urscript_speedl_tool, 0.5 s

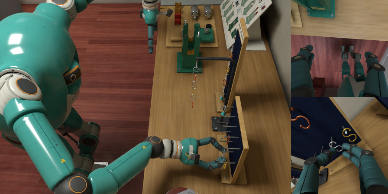R 205 852 490, 96 27 0, -18 65 -74, 14, tips 0 -16 145, 12 15 147, -12 15 146. L -14 712 963, 0 100 0, -7 0 -100, 126, tips 0 75 145, 12 -74 147, -12 -74 147. Base. Camera 940, -4 74 67, 100 6 0

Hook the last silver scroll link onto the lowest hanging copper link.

speedl(in_tool([-0.003, -0.005, -0.056, 0.00, 0.00, 0.00]), a=5) # right
rq_move(232) # right
set_thumb([0.000, 0.000, 0.000]) # right
set_index([0.000, 0.000, 0.000]) # right
set_middle([0.000, 0.000, 0.000]) # right
speedl(in_tool([0.000, 0.000, 0.000, 0.00, 0.00, 0.00]), a=5) # left
rq_move(0) # left
set_thumb([0.000, 0.000, 0.000]) # left
set_index([0.000, 0.000, 0.000]) # left
set_middle([0.000, 0.000, 0.000]) # left
set_base([0.000, 0.000, 0.000])
